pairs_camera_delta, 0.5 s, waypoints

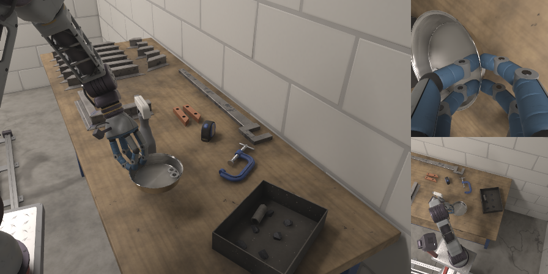R -198 76 995, 36 91 20, -80 20 56, 0, tips 18 -5 146, 18 7 146, -18 6 146, -18 -6 146. Base. Camera 1623, 0 -84 -55

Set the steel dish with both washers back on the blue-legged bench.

position x=-29 y=+44 z=+47 rotation rx=-0.3 ry=+3.0 rz=+2.1 thumb thumb_x=+2 thumb_y=+29 thumb_z=-20 index index_x=-3 index_y=-42 index_z=-34 middle middle_x=-3 middle_y=-35 middle_z=-22 ring ring_x=-3 ring_y=+39 ring_z=-30 | base forward=+0 left=+0 turn_left=+0.0
